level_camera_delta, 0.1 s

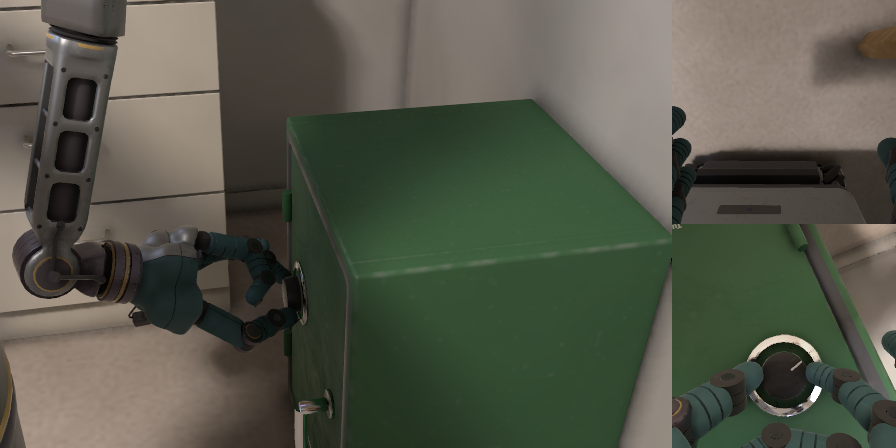R -68 789 1044, 84 41 36, -21 -38 90, 46, tips 0 -38 232, 37 117 235, 0 36 236, -37 -34 156. L -819 724 769, 0 100 0, 53 0 85, 202, tips 0 120 232, 37 -117 234, 0 -117 234, -37 -117 234. Camera 1100, 1 53 85, 100 -3 0

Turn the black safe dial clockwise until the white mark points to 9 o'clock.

R500501501524500505485t500515496i500500500m500489498r500500501 L500500500500500500500
